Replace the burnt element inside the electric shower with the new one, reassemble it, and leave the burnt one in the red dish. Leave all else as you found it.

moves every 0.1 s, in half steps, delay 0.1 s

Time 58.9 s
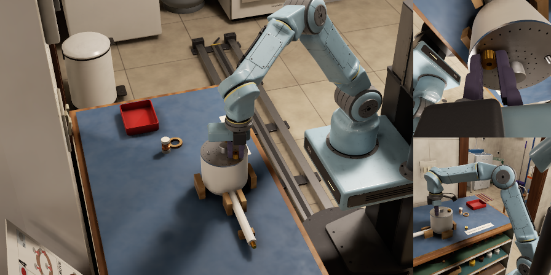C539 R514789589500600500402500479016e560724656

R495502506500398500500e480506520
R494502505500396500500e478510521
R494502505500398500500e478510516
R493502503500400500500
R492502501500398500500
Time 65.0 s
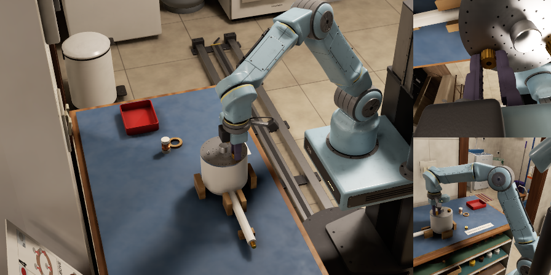C539 R513789587501600500452500588015e563724651

R502502504500396503500
R502502504500396503500
R501502506499394502500
R501502506500396500500
R498502506502394501500
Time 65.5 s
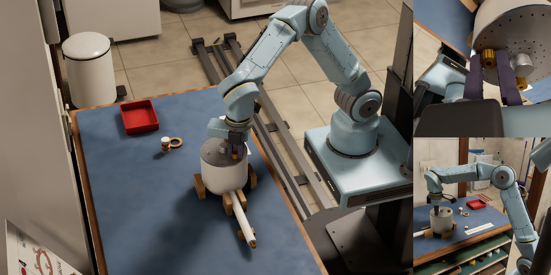C539 R514789589500600500400501508015e560724655

R496502505500394500500
R496502505500394500500e479506519
R496502505499396502500
R495502504500396500500
R494502501500396500500
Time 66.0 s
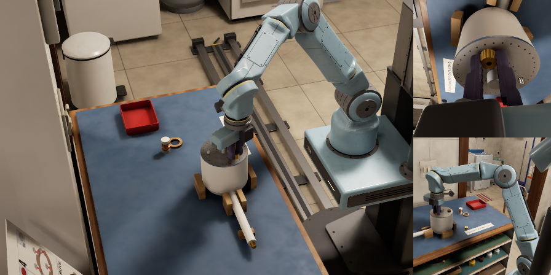C539 R514789590500600500438500421015e556726660

R494502501500394500500
R494502501500394500500
R493500500500404500500
R496498499501438498500
R498494499
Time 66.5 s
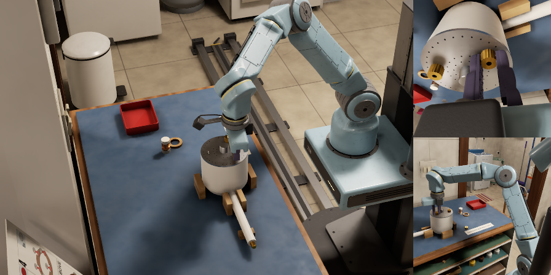C539 R512789591500600500526500403015e551728662

hold
R500498500
hold
hold
R499470504499506502500
R498446513499518502500e516488509
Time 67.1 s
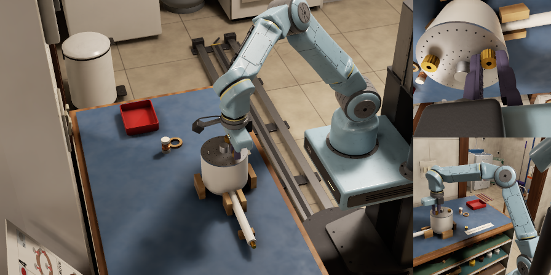C539 R512787590501600500529500404015e552727662

R491456540500556500500
R479482564501594498500
R477494577500610500500
R479498576500610500500
R478500578500612500500
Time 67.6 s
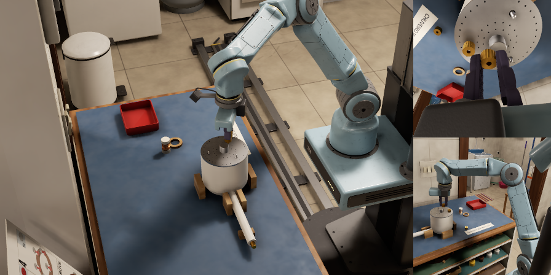C539 R507780605500600500459500409015e560721669

R477502577500614500500
R480508569500614500500
R481518560500614500500
R486534547500608500500
R490544535500602500500
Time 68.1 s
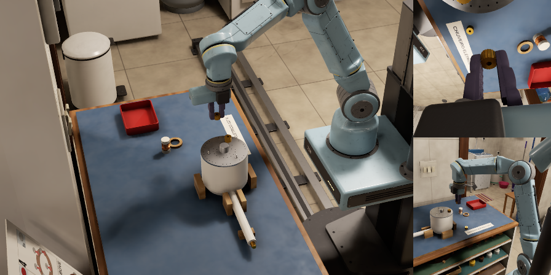C539 R502783624500600499400500493015e566718673

R493556520502594501500
R497566508500590500500
R499574502500590500500
R499576502500588500500e478512489
R500578500500588500500
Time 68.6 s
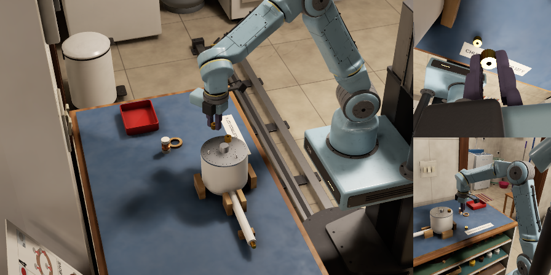C539 R501800627500600500431500572015e563719670

R499578502500576500500
R500578500500554500500
R500566500500532500500
R500546500
R500526500500502500510
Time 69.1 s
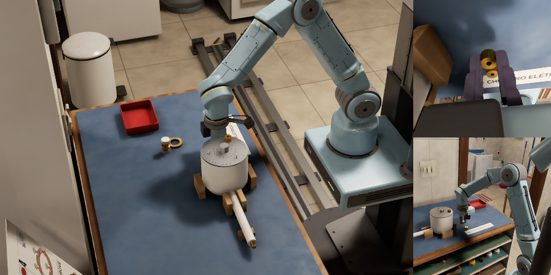C539 R501820628500600500476500597015e557724666

R500510500
hold
hold
hold
hold
R501480496
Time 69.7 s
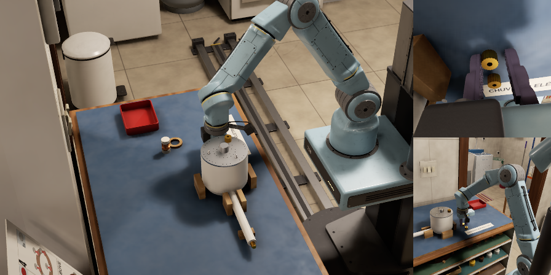C539 R501822628500600500476500597026e556724666

R502456494500502500500
R502428494500508500500
R501408498500514500500
R500390500500518500500
R500384500500524500500
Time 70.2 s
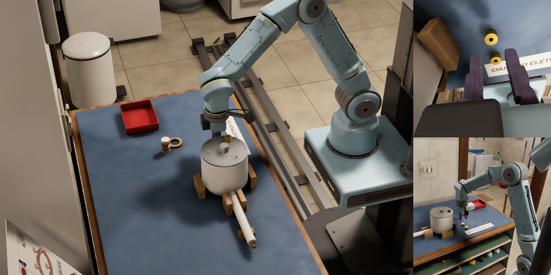C539 R501804627500600500483500599026e565719667

R501398491500548500500
R503422482500576500500
R502450477498592499500
R503474475498598499500
R503490475500598500500
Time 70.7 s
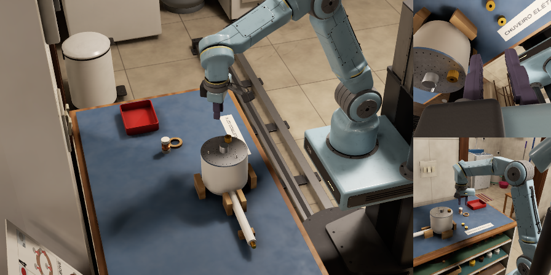C539 R501783623500600500544500590026e571717664

R504496474500598500500
R504498474498600499500
R503500475498600499500
R503502475500600500500
R504500474500598500500
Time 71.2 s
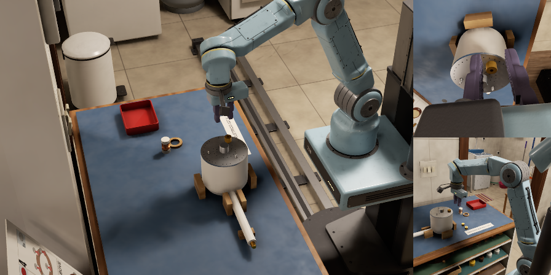C539 R503782616500600500599500517026e572718658

R504500474500598500500
R503502475500598500500
R503502475498592499500
R504500481498576499500e500502490
R502500487500554500500
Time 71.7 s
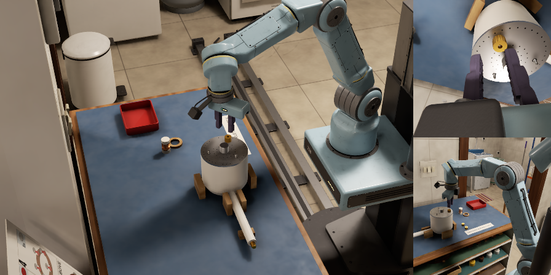C539 R504782609500600500575500434026e572719652

R499500494500528500500
hold
hold
R508514506499500502500
R516528509499502502500
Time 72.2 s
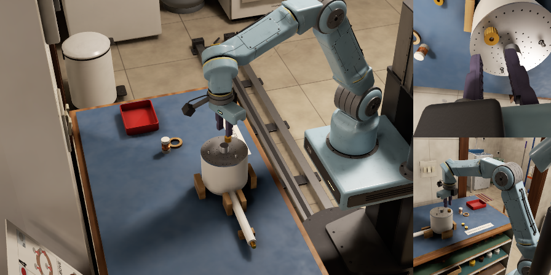C539 R504782608500600500562500421026e572719652

R513532507500502500500
R504530501500502500496
R501522496
R504510495500500500475
R504504495
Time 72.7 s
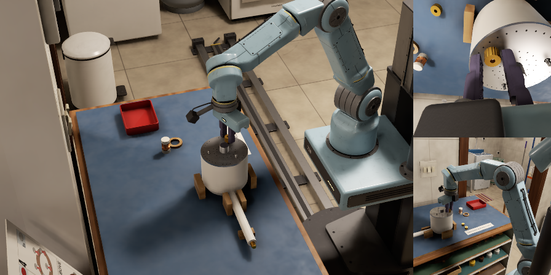C539 R506789608500600500560500420020e573719652

hold
R500502500
R500502500500492500500
R498502499500454500500
R496502495502414501500
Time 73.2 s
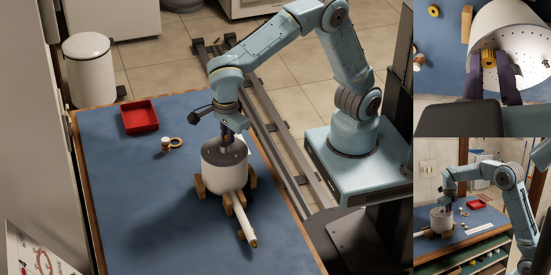C539 R506789608500600500565500424015e573719652

R496502495502394501500
R497502493502390501500
R497502493502390501500
R500502493502392501500
R500502493502390501500
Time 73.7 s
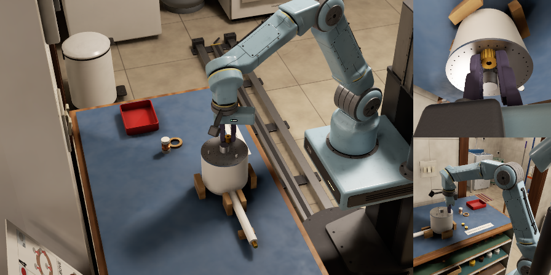C539 R506789606500600500599500512015e570719654

R502502494502392501500
R504502495502392501500
R504502495502390501500e487502518
R504502498500392500500
R504502498500390500500
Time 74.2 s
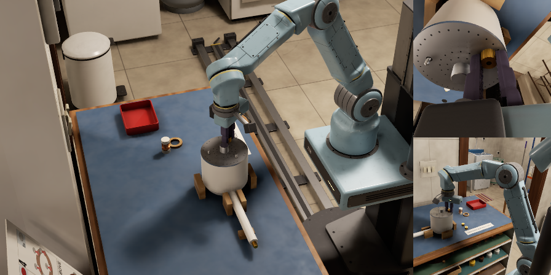C539 R507789604500600500543500591015e566720658

R506502499502392501500
R507502500500392500500
R506502502500390500500
R505502504499394502500
R505502504499394502500
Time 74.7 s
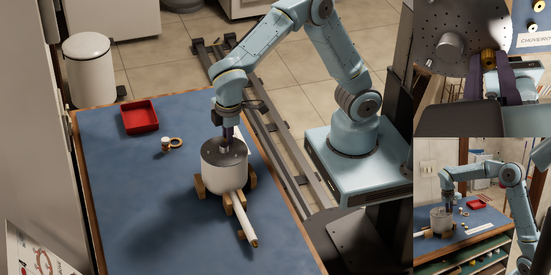C539 R509789605500600500445500584015e565720662

R503502502500396500500
R502502504500398500500
R501502506500398500500e486504522
R501502506500396500500
R499502504500398500500
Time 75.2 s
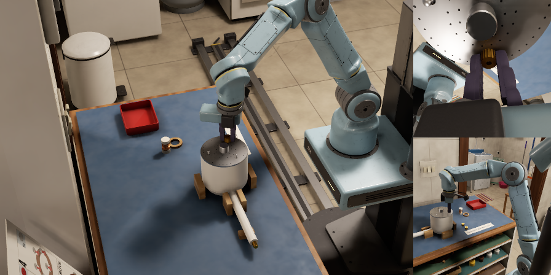C539 R510789606500600500400500502015e562721667

R498502506500396500500
R496504505500398500500
R495504504500398500500
R495504504500400500500
R495504504500406500510e478512521
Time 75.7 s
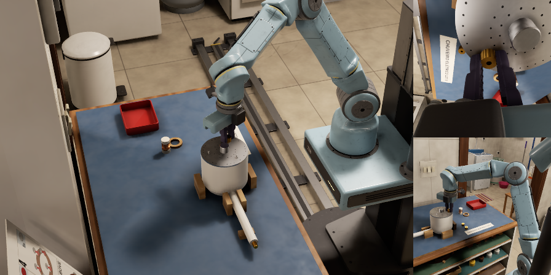C539 R509789608500600500442500418015e558722671

R497504500500444500500
R498502499
hold
R502500501500510500500
R506500502500548500500
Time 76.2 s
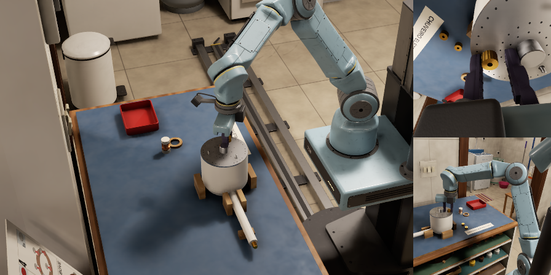C539 R508790608500600500472500404026e556723673

R510498503500586500500
R511498498500600500500
R509500494500602500500
R504500491500602500500
R503500490499602502500
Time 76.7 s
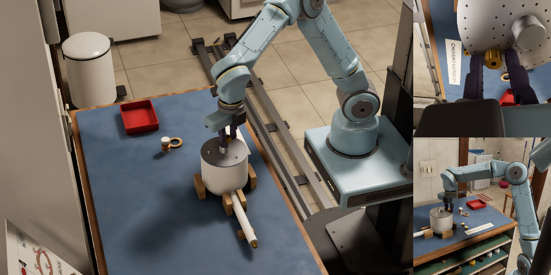C539 R511790608500600500411500454026e562720668

R503500490499602502500
R500500490500604500500
R497500488500604500500
R495500489500602500500
R494498491500604500500
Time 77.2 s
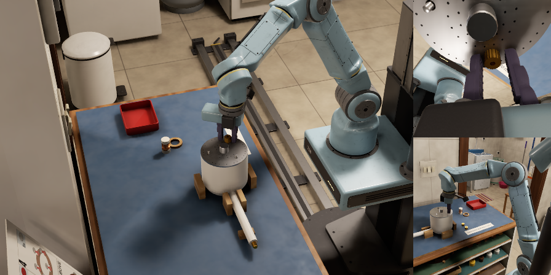C539 R510790605500600500412500548026e565720663

R490500493500606500500
R489502495500608500500e498504486
R488500496500608500500
R488500499498606499500
R490500500498606499500
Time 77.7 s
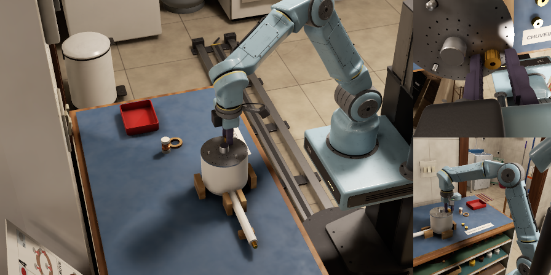C539 R508790603500600500494500600026e566720658

R489500505500608500500
R489500505500610500500
R491500506500606500500
R493500510500606500500
R495500511500608500500
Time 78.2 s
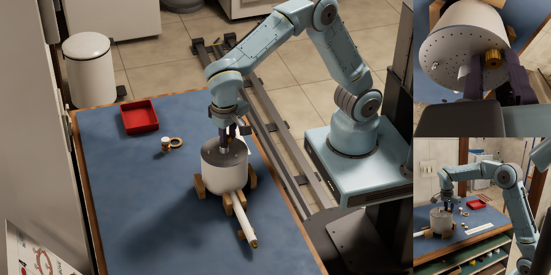C539 R505790604500600500581500558026e568720654

R500500510498606499500
R506500509498606499500
R506500509500582500474
R502500504500540500500
R502500501500512500500
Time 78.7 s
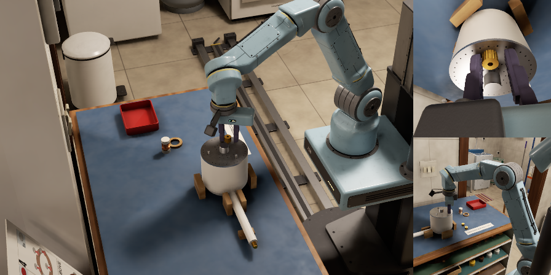C539 R506790607500600500597500475018e571719653

hold
hold
hold
hold
hold
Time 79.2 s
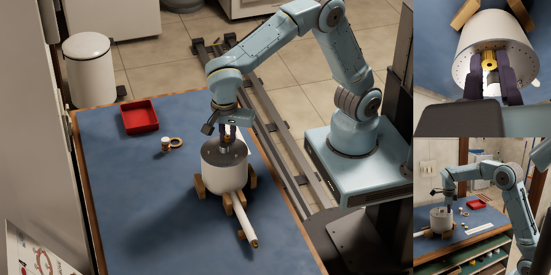C539 R506790607500600500596500473016e571719653

R500500497500454500500
R500500493500410500500
R500500493500394500500e484502515
R503500492500394500500
R505500494500394500500
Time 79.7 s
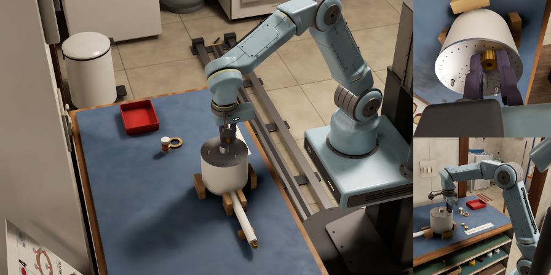C539 R506790605500600500590500545016e568720655

R505500494502392501500
R505500496500392500500
R507500497500392500500
R507500497500394500500
R507500500500392500500
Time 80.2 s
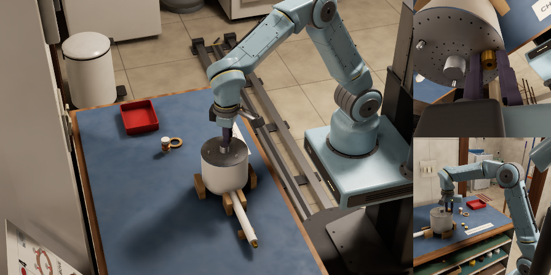C539 R508790604500600500509500600016e566720658

R506500502500394500500
R506500502500394500500
R506500505500394500500e489500522
R505500506499394502500
R504500505500396500500
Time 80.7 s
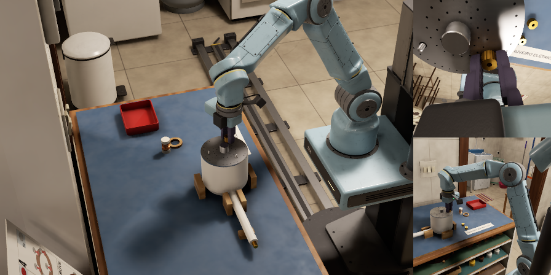C539 R509789605500600500421500561016e564720663

R503500507502398501500
R501500506500398500500
R500500507500398500500
R498500506500398500500
R498500506500400500500
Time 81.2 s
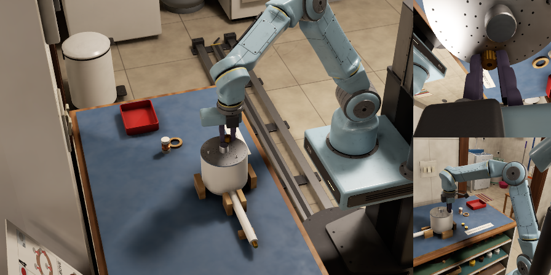C539 R510789607500600500405500469016e561721668

R496500505500398500500e481510523
R495500504500398500500
R494500505498396499500
R493502503500398500500
R494502501500414500510
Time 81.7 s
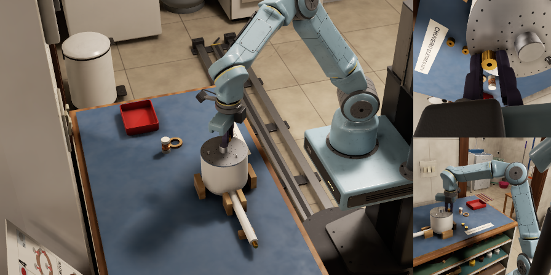C539 R508789608500600500472500404016e556723673

R497502500500454500500
R498502499500486500500
hold
R503500500500518500500
R508500503498558499500
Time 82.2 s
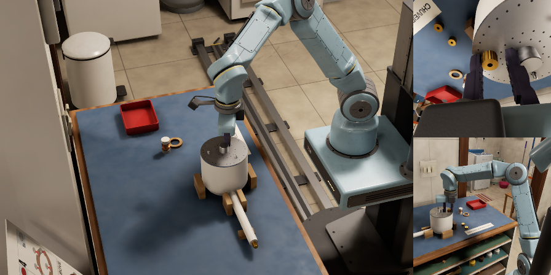C539 R508789608500600500487500401026e556724673

R511500505498592499500
R510500500500604500500
R509498494500604500500
R507500490500602500500
R504500491500602500500
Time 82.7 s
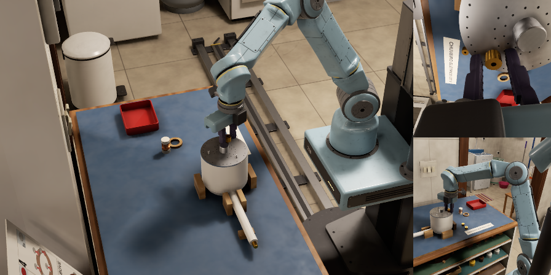C539 R510789608500600500414500449026e562720669

R503500490500604500500
R503500490500604500500e507498483
R499500487500602500500e505500484
R495500489500604500500e506500482
R494498491500606500500e507500480
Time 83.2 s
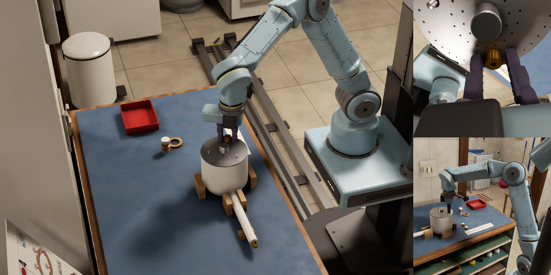C539 R510789605500600500410500544026e564720664

R493498493500606500500e504500481
R491500491500606500500
R490500493500608500500
R488500496500606500500
R488502499500604500500
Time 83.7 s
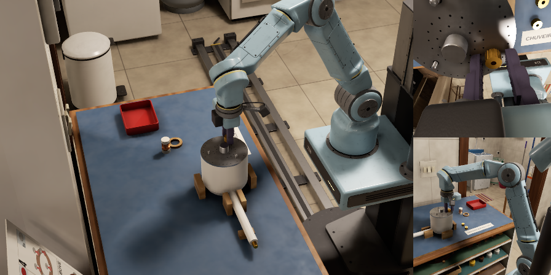C539 R508789603500600500489500599026e566720659

R489500502500606500500
R489500505500606500500
R491500506498606499500
R493500507498606499500
R493500510500606500500
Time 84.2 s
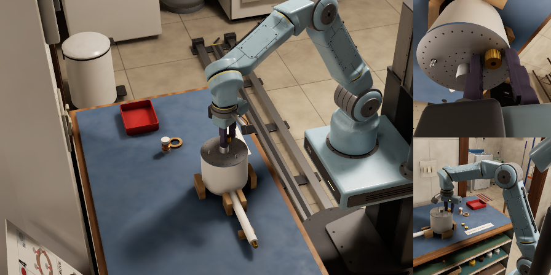C539 R505789604500600500578500563026e567720655

R495500511500606500500
R496500512500606500500
R499500512500606500500
R503500510500604500500
R507500507498606499500e511496498
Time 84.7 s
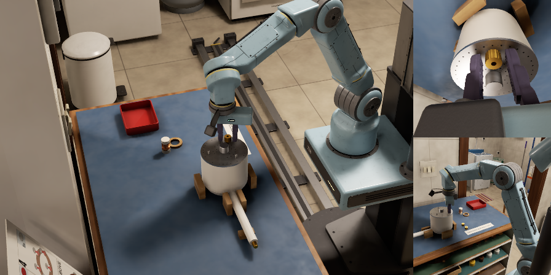C539 R505789607500600500595500468026e571719652

R509500504498602499474
R508500503500574500500
R506500499500534500500
hold
hold
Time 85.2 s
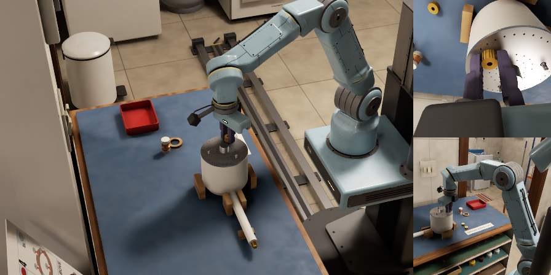C539 R506789608500600500564500424017e573719652

hold
hold
hold
R498500499500454500500
R496500495500410500500
R497500493502394501500
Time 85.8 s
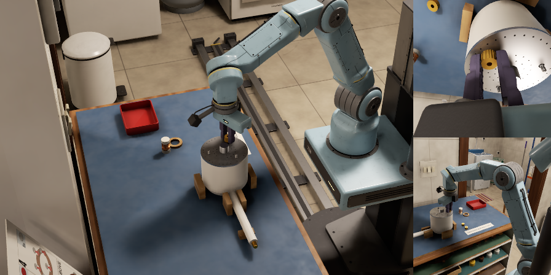C539 R506789607500600500580500441016e572719652

R497500493502392501500
R499500494500394500500
R500500493500392500500
R502500494500392500500
R502500494500394500500
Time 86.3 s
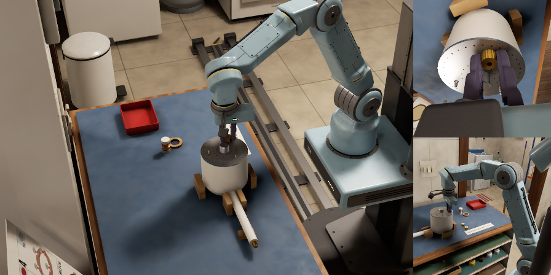C539 R506789605500600500593500537016e569720655

R504500495500392500500
R506500495500392500500
R507500497499394502500e490500520
R507500497499394502500
R506500499500394500500
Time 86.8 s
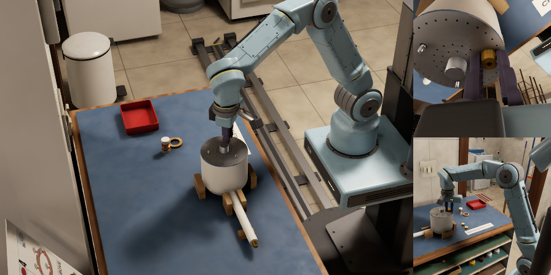C539 R507789604500600500517500598016e566720659

R507500500500394500500
R506500502500394500500
R505500504500394500500
R504500505500396500500
R504500505500396500500
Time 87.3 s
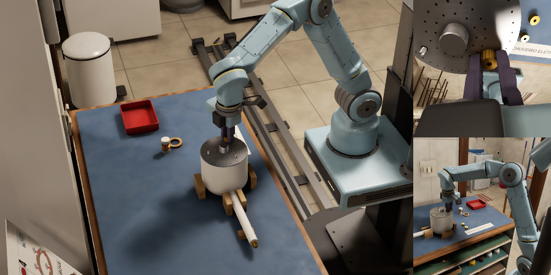C539 R509789605501600500426500568016e564720663

R504500505500398500500
R501502506499398502500
R501502506499396502500e486504522
R498500506500396500500
R496500505500396500500
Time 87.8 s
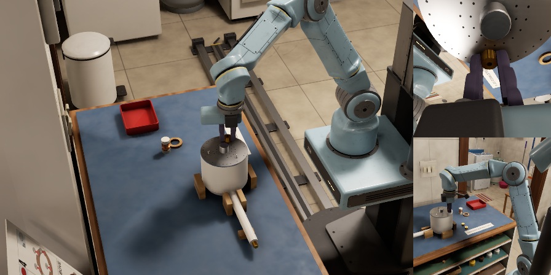C539 R510789607500600500403500478016e561721668

R496502505500398500500
R495502504500396500500
R495502504500396500500
R493502503500406500510
R497502500500446500500
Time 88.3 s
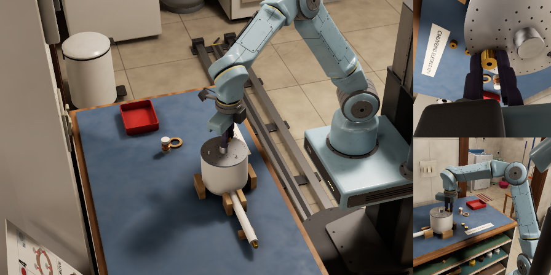C539 R508789608500600500463500407016e557723672

R500500500500480500500
R500500500
R500500500500510500500
R504500501500548500500e507496497
R510500503500586500500
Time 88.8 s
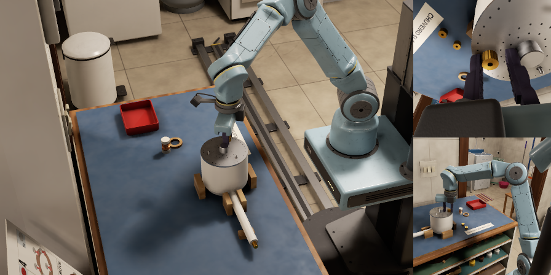C539 R508789608500600500471500404026e557723672

R512500501500600500500
R509500494500604500500
R506500492500604500500
R504498491499602502500
R503498490499604502500
